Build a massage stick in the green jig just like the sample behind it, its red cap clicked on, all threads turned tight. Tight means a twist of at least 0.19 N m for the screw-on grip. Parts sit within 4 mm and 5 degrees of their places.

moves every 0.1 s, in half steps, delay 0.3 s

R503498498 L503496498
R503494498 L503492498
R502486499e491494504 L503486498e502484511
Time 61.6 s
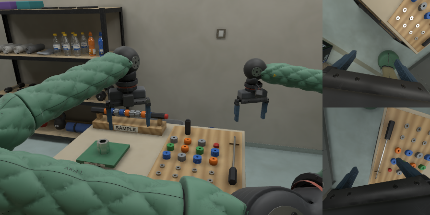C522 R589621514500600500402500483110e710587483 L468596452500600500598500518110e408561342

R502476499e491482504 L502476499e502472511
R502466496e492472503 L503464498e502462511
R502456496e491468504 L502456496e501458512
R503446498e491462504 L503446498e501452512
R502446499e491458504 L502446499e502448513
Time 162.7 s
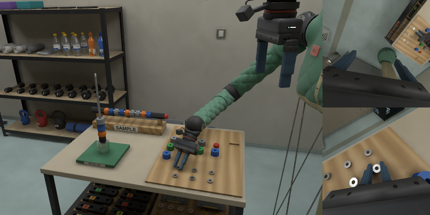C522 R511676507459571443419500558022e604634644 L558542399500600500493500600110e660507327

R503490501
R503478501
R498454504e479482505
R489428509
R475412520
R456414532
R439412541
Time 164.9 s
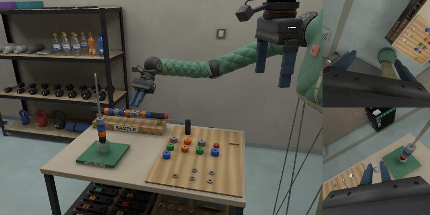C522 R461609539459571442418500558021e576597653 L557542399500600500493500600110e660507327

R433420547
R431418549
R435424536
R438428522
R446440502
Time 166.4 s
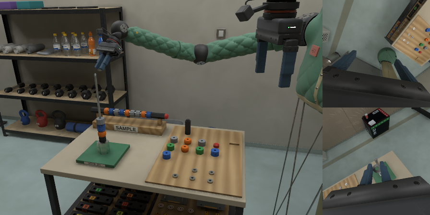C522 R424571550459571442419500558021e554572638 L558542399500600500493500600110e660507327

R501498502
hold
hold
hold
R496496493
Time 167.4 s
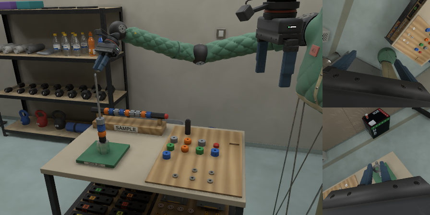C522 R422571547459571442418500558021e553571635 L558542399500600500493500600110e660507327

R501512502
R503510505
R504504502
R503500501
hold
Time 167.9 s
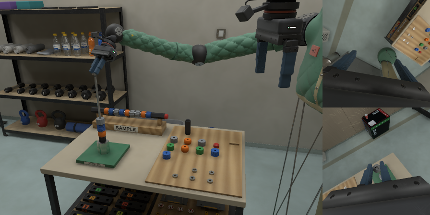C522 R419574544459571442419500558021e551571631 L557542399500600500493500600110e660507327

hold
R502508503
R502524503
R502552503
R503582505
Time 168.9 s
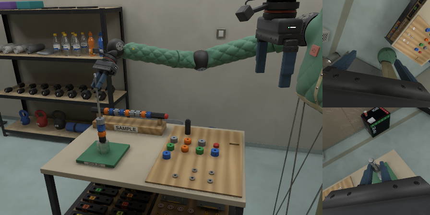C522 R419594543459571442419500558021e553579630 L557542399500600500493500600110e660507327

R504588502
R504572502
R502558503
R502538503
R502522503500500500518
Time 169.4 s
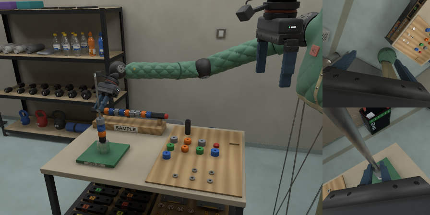C522 R420620543459571442418500558021e557590629 L558542399500600500493500600110e660507327

R502506503
hold
hold
hold
hold
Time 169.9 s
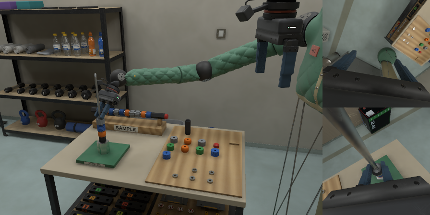C522 R420628544459571442418500558037e559594627 L558542399500600500493500600110e660507327

R511494512
R520492525
R536492543
R550496549500500500520e528518539
R561508536
R569520514
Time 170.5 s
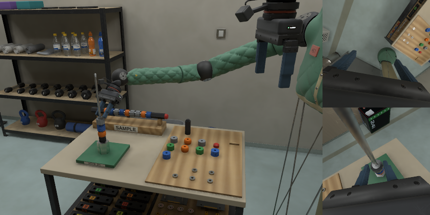C522 R422627547459571443419500558039e560594630 L557543399500600500493500600110e660507327

R581536491
R589546479
R592550472
R593550474
R595550472
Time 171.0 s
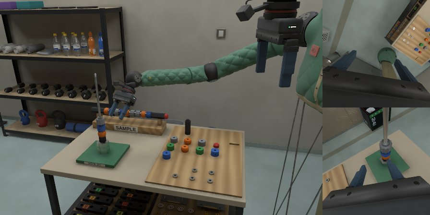C522 R440633551459571443419500558059e572600644 L558542399500600500493500600110e660507327

R596552471
R593550474
R593550474
R594550471
R592550472
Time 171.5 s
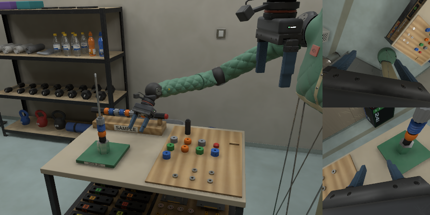C522 R464647543459571443419500558059e585609653 L558542399500600500493500600110e660507327

R589550474
R581542477
R569536480
R555526485
R535516491
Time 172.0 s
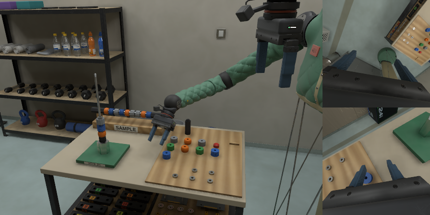C522 R488660535459571443419500558059e598618658 L558542399500600500493500600110e660507327

R523510494
R511504498
hold
hold
R501508502
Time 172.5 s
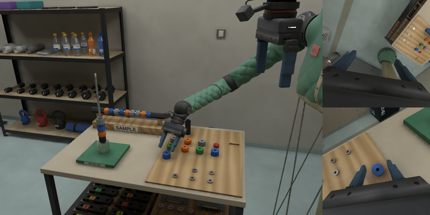C522 R499666532459571443419500558059e605622659 L558542399500600500493500600110e660507327

R502520503
R504530502
R501536502
R503530501
R502518503
R502506503
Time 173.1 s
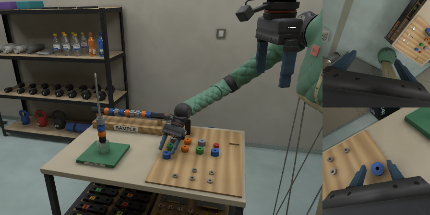C522 R499670532459571443419500558059e606624658 L558542399500600500493500600110e660507327

hold
hold
R501498502498500501468
hold
R501498502500500500500
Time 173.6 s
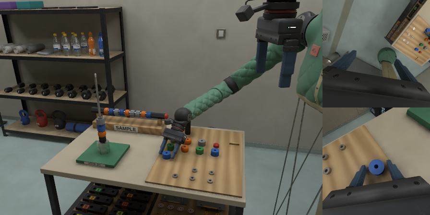C522 R499675532459571443419500558059e606625657 L558542399500600500493500600110e660507327

hold
hold
hold
R504490502
R504478502
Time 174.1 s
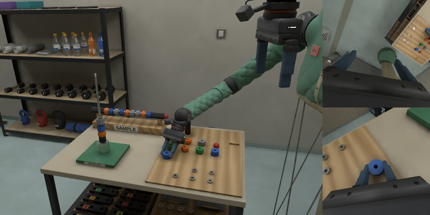C522 R499676532459571442419500558037e606625657 L557542399500600500493500600110e660507327

R498454504
R492430506
R479412512
R462404518
R446406524
R440410529
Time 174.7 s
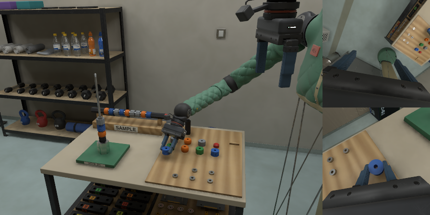C522 R498667532459571443419500558037e605623658 L558542399500600500493500600110e660507327

R438412530
R438412530
R438410530
R440412529
R438410530
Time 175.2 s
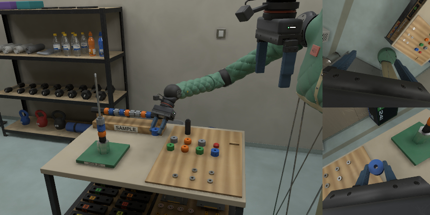C522 R484644538459571442419500558037e595613660 L557542399500600500493500600110e660507327

R440414529
R436410531
R436410531
R440412529
R438410530
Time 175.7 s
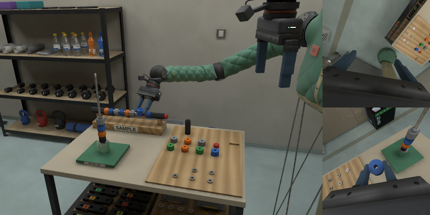C522 R467621546459571442418500558037e585602659 L557542399500600500493500600110e660507327

R440412529
R440412529
R438410530
R440412529
R440414521
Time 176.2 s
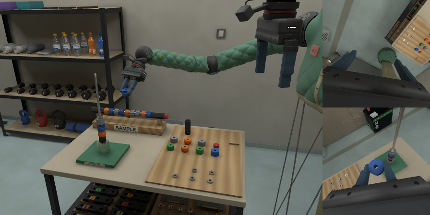C522 R450598553459571442418500558037e574591655 L557542399500600500493500600110e660507327

R442424510
R451438492
R460452476
R472468473
R485480481
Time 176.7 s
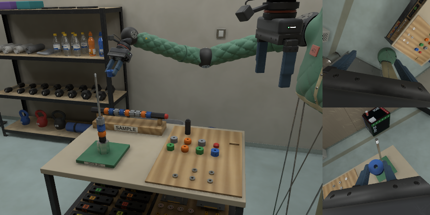C522 R433577558459571442418500558037e562578647 L557542399500600500493500600110e660507327

R494488492
hold
R502496503
hold
hold
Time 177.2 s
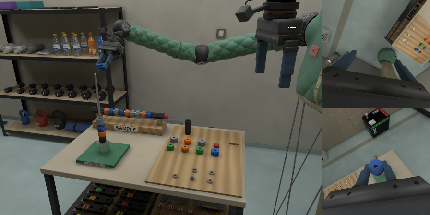C522 R426570553459571442419500558037e556573640 L557542399500600500493500600110e660507327

R497498495
R490498485
R483498475
R479500468
R480500470
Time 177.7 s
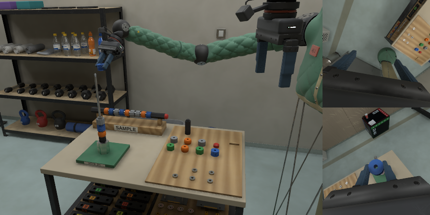C522 R426570552459571442419500558037e555573639 L558542399500600500493500600110e660507327

R484500477
R492504488
R501510497
R503512501
R501508502
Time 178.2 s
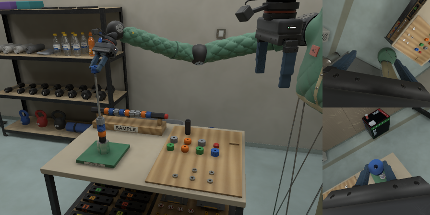C522 R420570544459571442418500558037e551571631 L557543399500600500493500600110e660507327

R501502502
hold
R504498502
hold
hold
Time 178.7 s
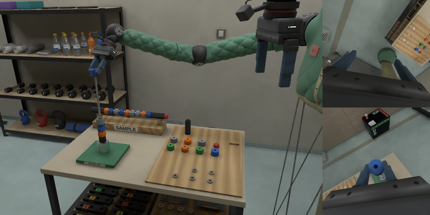C522 R420573544459571442419500558037e551572630 L558542399500600500493500600110e660507327

hold
R502494503
R503494505
hold
hold
hold
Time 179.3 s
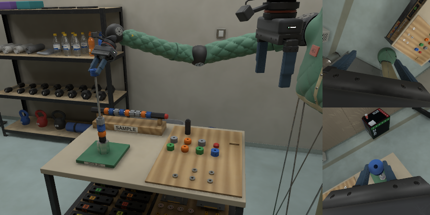C522 R420573544459571442419500558037e551572630 L557542399500600500493500600110e660507327

R502508503
R502524503
R502552503
R504576502
R502618503
R497612499
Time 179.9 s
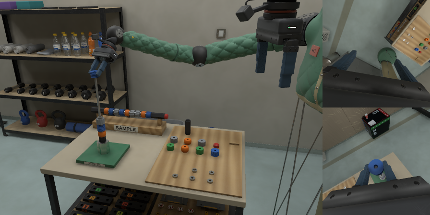C522 R420576544459570442419500558037e551573631 L558542399500600500493500600110e660507327

R499602503
R507600503
R507588503
R507584503
R504568502
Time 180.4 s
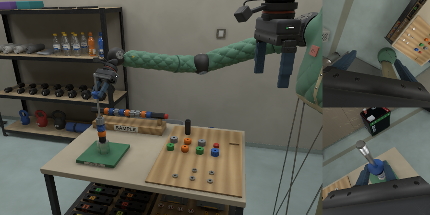C522 R419603544459571442419500558037e555584630 L557543399500600500493500600110e660507327

R502554503
R501536504e496518469
R501522504500500500517
hold
hold
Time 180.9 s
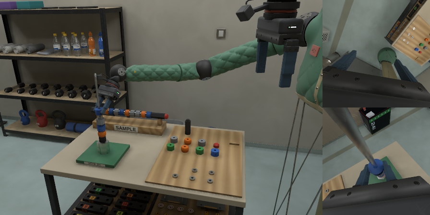C522 R420623544459571442419500558037e558592628 L558542399500600500493500600110e660507327

R504496502
hold
hold
hold
hold
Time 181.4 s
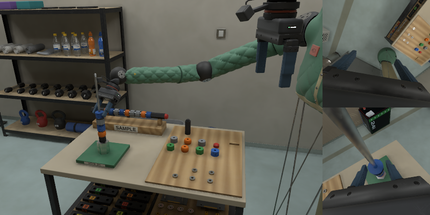C522 R420625544459571442418500558054e559594627 L558542399500600500493500600110e660507327

hold
R503496501
hold
R503496501
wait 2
R511496512
R520494525
R533492543
R546494546500500500490
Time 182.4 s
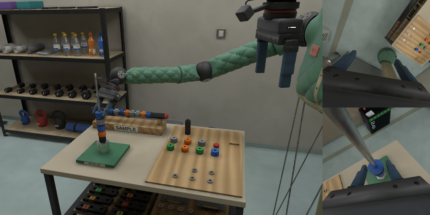C522 R420625544459571442418500558054e559594627 L557542399500600500493500600110e660507327

R555504528
R560514500
R570530468
R576536449
R582544440
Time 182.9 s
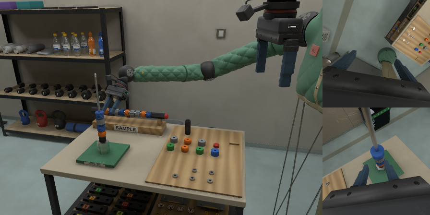C522 R431625552459571443419500558044e566597638 L558542399500600500493500600110e660507327

R582542440
R584542439
R584542439
R582542440
R581542438
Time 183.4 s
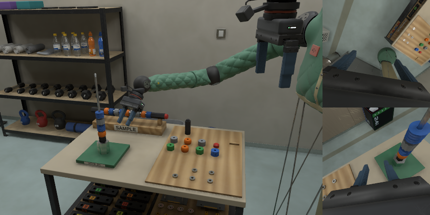C522 R451636537459571443419500558044e575605644 L557542399500600500493500600110e660507327

R585544436
R586544438
R584542439
R584544439
R584544439
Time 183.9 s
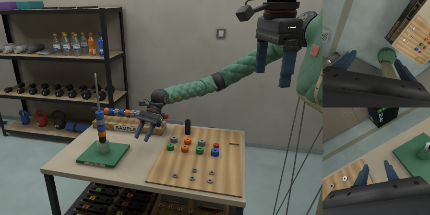C522 R472648520459571443419500558044e582615643 L558542399500600500493500600110e660507327

R584542439
R576538441
R574538445
R564530455
R549524465
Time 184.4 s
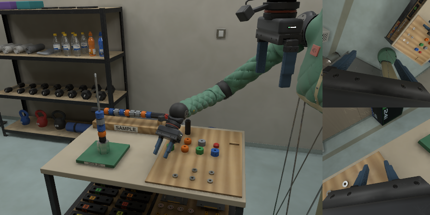C522 R494660503459571443419500558044e590627638 L558542399500600500493500600110e660507327

R533516478
R520506487
R511502495
hold
hold
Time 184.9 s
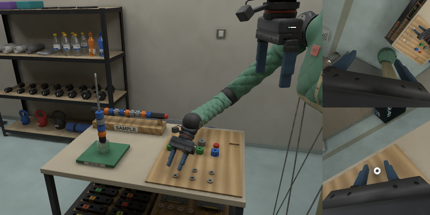C522 R506667493459571443419500558044e597635632 L558542399500600500493500600110e660507327

hold
R501508502
R501520502
R502532503
R502534503
R502530503
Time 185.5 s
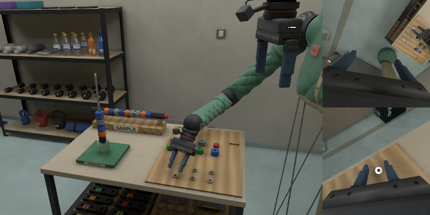C522 R507669493459571443419500558044e597636631 L558542399500600500493500600110e660507327

R501518502
hold
R501500502
R502498503498500501468
hold
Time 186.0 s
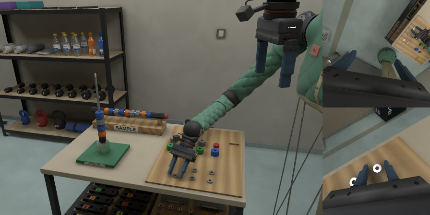C522 R507676493459571443418500558044e599638630 L558542399500600500493500600110e660507327

hold
hold
R501494502
R501484502
R501470502
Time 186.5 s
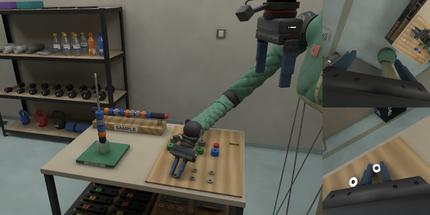C522 R507676493459570442418500558021e600638630 L558542399500600500493500600110e660507327

R496444505
R489422512
R470414527
R455418540
R446420548
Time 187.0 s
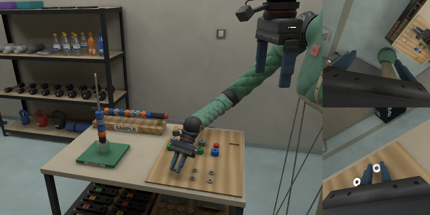C522 R506668494459570442419500558021e599637631 L557542399500600500493500600110e660507327

R442422553
R440426555
R440426555
R440424555
R439424553
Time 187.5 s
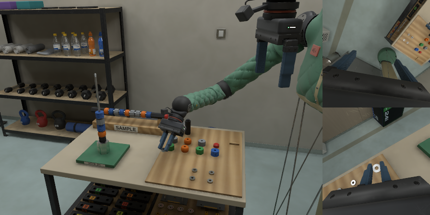C522 R493648505459570442418500558021e590626638 L557542399500600500493500600110e660507327

R439424556
R440426555
R440428555
R439424556
R439424556
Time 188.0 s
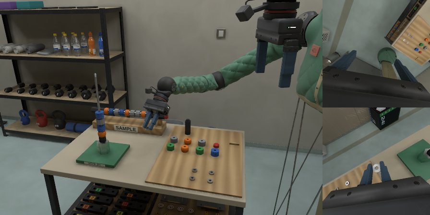C522 R477629519459570442418500558021e582614644 L557542399500600500493500600110e660507327

R440424555
R440424555
R439424556
R440426555
R439424556
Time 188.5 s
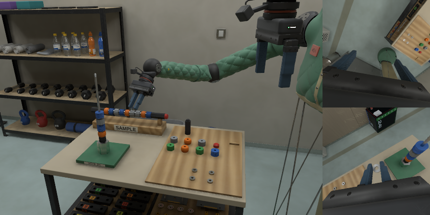C522 R460610533459570442418500558021e575602647 L557542399500600500493500600110e660507327

R440424555500502500500
R440424555
R440426555
R444430550
R446432534
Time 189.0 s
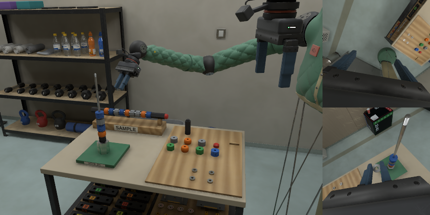C522 R444591547459570442419500558021e568590647 L557542399500600500493500600110e660507327

R450440512
R457452490
R468464478
R478478478
R488484486
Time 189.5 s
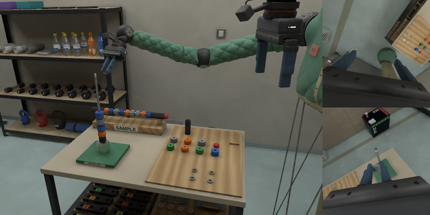C522 R429574555459570442419500558021e559578642 L557542399500600500493500600110e660507327

hold
hold
hold
hold
R494498492
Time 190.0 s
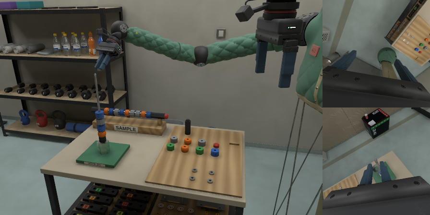C522 R424571550459571442419500558021e554574636 L557542399500600500493500600110e660507327

R488498482
R484498472
R483500471
R489506481
R496512493500500500500
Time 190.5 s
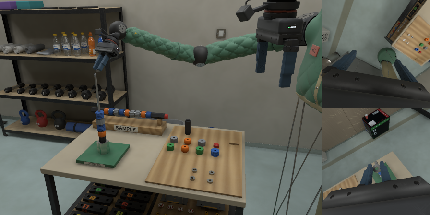C522 R422571548459570442419500558021e553573634 L558542399500600500493500600110e661507327

R501512502
R502510503
R502504503
hold
hold
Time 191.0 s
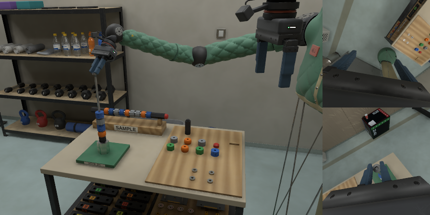C522 R420574544459571442419500558021e551573629 L557542399500600500493500600110e660507327

hold
R504510502
R502528503
R502558503
R502588503
